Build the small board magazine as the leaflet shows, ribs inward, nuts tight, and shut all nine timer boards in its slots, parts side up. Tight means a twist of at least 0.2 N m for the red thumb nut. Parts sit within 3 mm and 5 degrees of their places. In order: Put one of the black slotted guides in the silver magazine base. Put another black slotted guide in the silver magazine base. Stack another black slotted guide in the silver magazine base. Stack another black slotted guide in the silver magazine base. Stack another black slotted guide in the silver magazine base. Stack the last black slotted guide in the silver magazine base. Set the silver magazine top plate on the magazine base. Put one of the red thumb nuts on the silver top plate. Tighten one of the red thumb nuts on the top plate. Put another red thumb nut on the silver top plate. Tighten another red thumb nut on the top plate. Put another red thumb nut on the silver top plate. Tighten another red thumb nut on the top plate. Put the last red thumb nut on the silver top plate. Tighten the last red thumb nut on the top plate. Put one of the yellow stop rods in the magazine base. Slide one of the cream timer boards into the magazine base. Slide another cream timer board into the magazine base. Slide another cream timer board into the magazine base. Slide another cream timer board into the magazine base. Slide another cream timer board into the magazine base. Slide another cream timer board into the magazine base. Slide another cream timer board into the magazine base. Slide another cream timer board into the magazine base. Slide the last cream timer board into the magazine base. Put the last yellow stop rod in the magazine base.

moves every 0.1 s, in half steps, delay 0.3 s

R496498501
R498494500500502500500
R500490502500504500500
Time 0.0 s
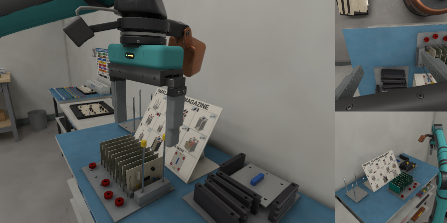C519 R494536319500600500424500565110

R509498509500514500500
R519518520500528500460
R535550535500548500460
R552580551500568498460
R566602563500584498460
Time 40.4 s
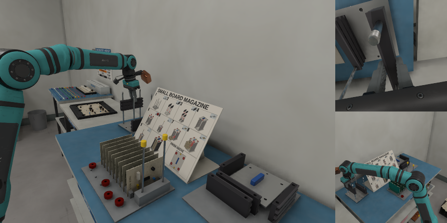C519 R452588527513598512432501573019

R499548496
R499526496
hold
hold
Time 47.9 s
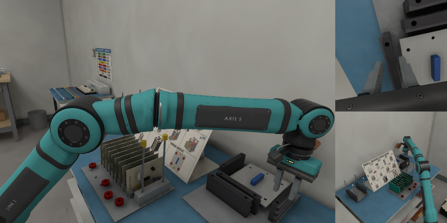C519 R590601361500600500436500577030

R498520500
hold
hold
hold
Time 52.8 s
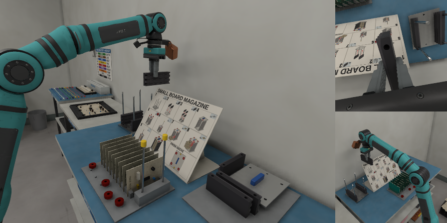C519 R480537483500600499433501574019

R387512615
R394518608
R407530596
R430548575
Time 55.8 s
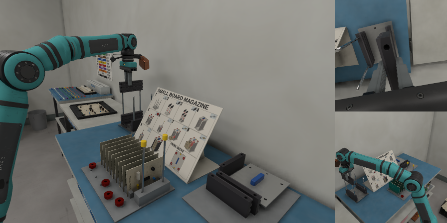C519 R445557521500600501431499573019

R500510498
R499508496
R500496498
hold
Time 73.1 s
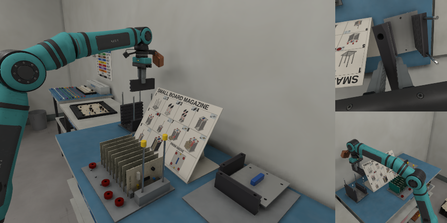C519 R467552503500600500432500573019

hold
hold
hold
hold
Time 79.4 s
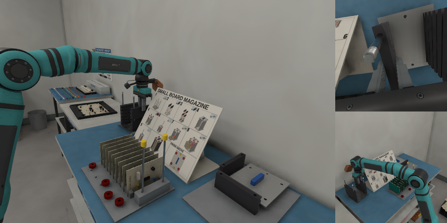C519 R467589503499600501432499573019

R500496498
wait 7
R500498498500500500515
R500498498500500500511
hold
hold
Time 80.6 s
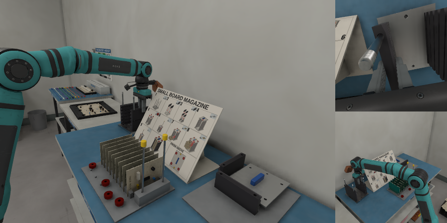C519 R467590503499600500432499573019

hold
hold
R498484498
R497466496
R497434496
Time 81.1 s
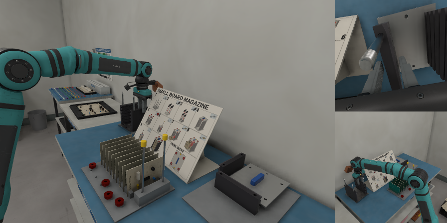C519 R467590503499600500432499573030

R499408496
R503396492500502500500
R509400480500506500500
R522424456500514500500
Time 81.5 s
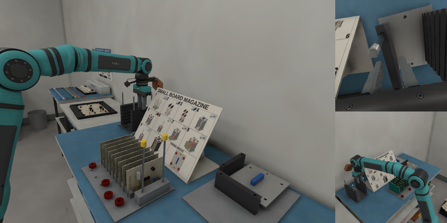C519 R467582503499600500432499573030

R539450432500522500505
R555474401500532500500
R570490379500540500500
R576494364500546500500
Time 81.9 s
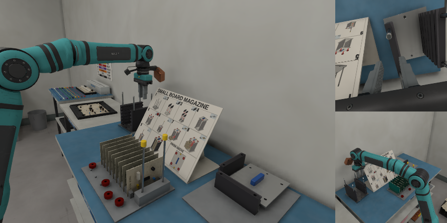C519 R470568497499600501437499577032

R579498359498548498500
R581498357498548498500
R581500357498546498500
R581500357498546500500
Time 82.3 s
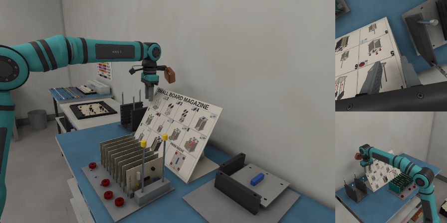C519 R482567477499600501458499591035

R579498357498548500500
R579498357498548498500
R581500357498548498500
R583500357498548498500
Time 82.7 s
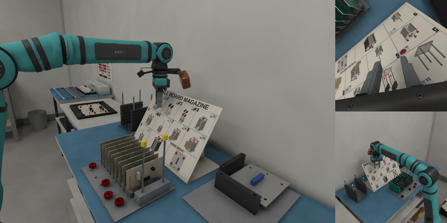C519 R496567454499600501483499599035

R583502359498548498500
R587506360498548498500
R590512364498548498500
R594520369498548500500
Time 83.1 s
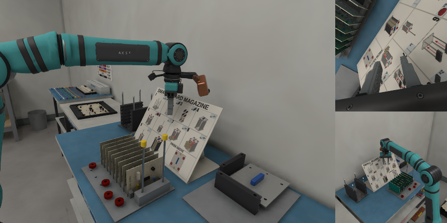C519 R510568430499600501511499599035

R599526375498548500500
R604534380498548500500
R609538385498548498500
R611544389498548498500
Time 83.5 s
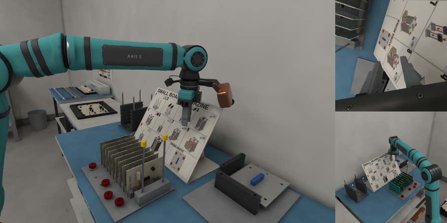C519 R525571409499600501538500592035

R612548395498548498500
R605562402498544498500
R595576414500540498500
R572588435500530498500
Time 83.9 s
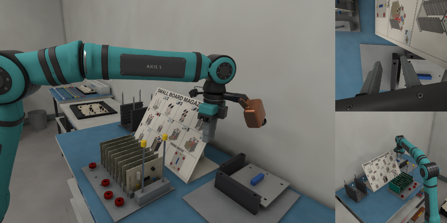C519 R544578390499600500562500578035

R548592455500520498500
R525580476
R510558488498504500500
R503534495
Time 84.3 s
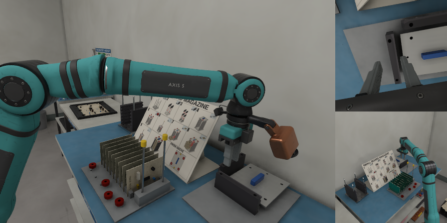C519 R557591378500600501576500565035

hold
hold
hold
hold
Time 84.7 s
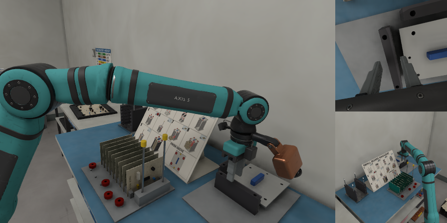C519 R559599376499600500577501563035

hold
R496496501
R494496503
hold
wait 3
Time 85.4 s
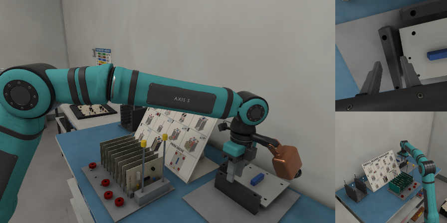C519 R559599377499600500577501564035

R503500493500502500495
R508506487
R508520487
R505534491
R499540496
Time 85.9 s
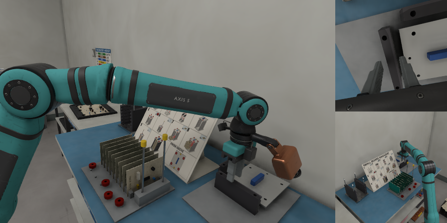C519 R559600376499600500578501563030

R498536498
R498524500
R498510500
hold
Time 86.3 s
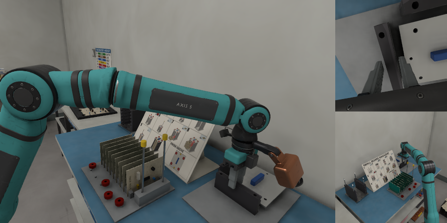C519 R560606375499600500578501563030

hold
hold
R498496498500500498479
hold
hold
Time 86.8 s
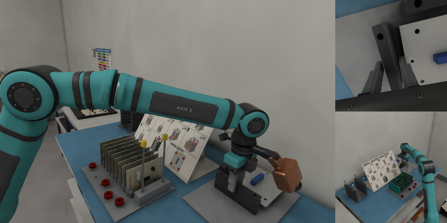C519 R560608375499600500578501563030

hold
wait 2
R498484500
R498468500
R496438501
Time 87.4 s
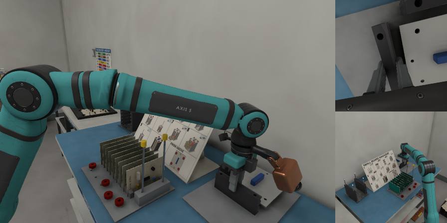C519 R560608375500600500578500563019

R496412501
R496390501
R496382501
R491382505500496500500
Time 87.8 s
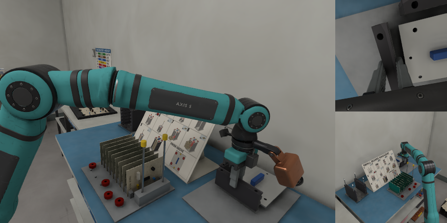C519 R560600375500600500578500563019

R482390515500492500500
R463406536500484500500
R439422557500476500500
R418432576500468500500
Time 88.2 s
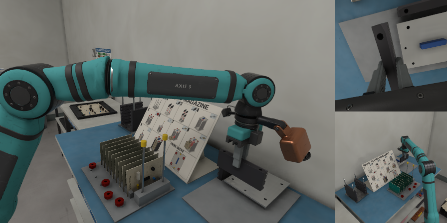C519 R559582376500600500577500564019

R406436588502462500500
R397434598502458500500
R395436600502456502500
R393436602500456502500
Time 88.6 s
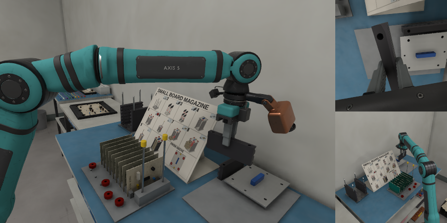C519 R548570387500600499565500576019

R393436602500458502500
R393436602500458500500
R393436602502456500500
R393436602502456500500
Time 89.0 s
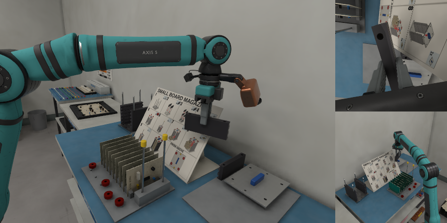C519 R531560404500600499544501590019

R393436602502456500500
R396440606500456500500
R398444609500456502500
R402450617500456502500
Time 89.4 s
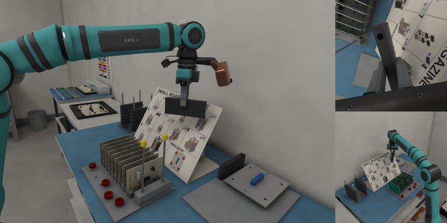C519 R514550421500600500520500598019

R406458620502456502500
R411466626502456500500
R414472632502454500500
R419480637502454500500
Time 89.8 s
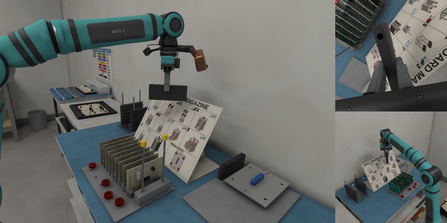C519 R498542439500600499495501600019

R425486640500454502500
R432494643500456502500
R436500645500456502500
R436504647502458502500
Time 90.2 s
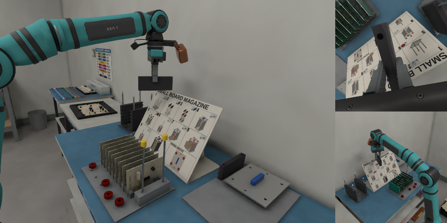C519 R485538461501600500469501595019

R438508644502458502500
R444520633502462500500
R452538616502466500500
R464558586502474500500
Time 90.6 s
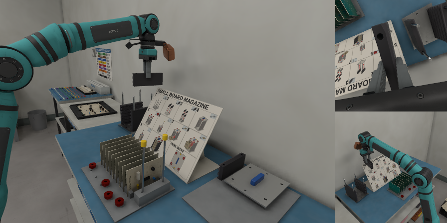C519 R474539485500600499446501584019

R476568558502482502500
R488564530
R494550515
R499530504
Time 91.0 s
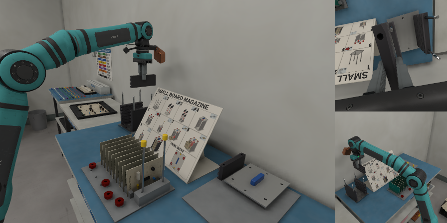C519 R467547501500600500433500574019

hold
hold
R500498498
hold
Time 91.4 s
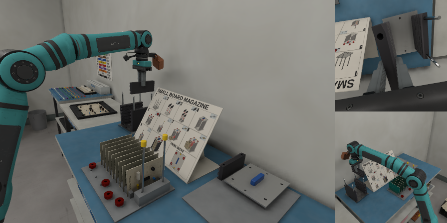C519 R467554503500600500432500573019

hold
hold
hold
R501498496
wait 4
R498498498
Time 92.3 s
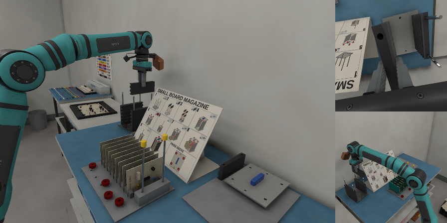C519 R467554503500600500432500573019

R498502500
R498506500
R498508500
R500510498
R500510498
R499510496
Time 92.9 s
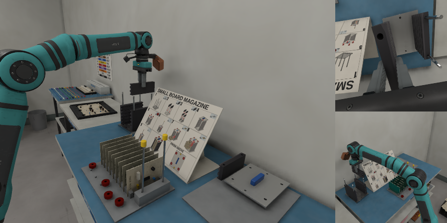C519 R467555503500600500432500573019

R498510498
R498510498
R498510498
R500510498
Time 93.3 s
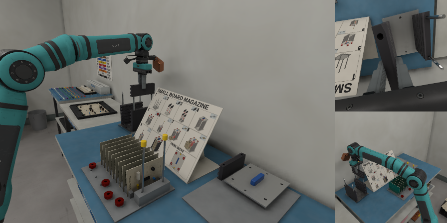C519 R467557503500600500432500573019

R500510498
hold
R498504498
R500496498
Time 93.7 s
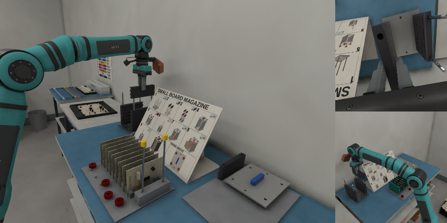C519 R467559503500600500432500573019

hold
hold
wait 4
R500498500
hold
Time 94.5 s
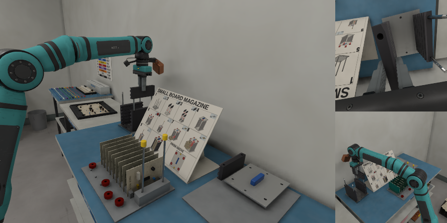C519 R467560503500600500432500573019

R498498502
R496498501
R496498499
R493498497
R495498495
hold
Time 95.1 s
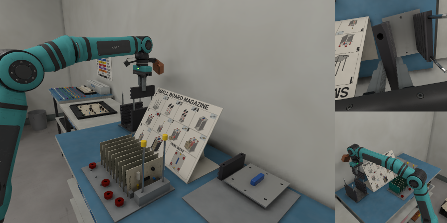C519 R467560503500600500432500573019

R499496494
R501496496
hold
R502496498
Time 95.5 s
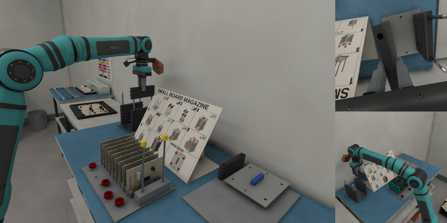C519 R467560503500600501432500573019

R500498502
hold
R498500500
R498500498
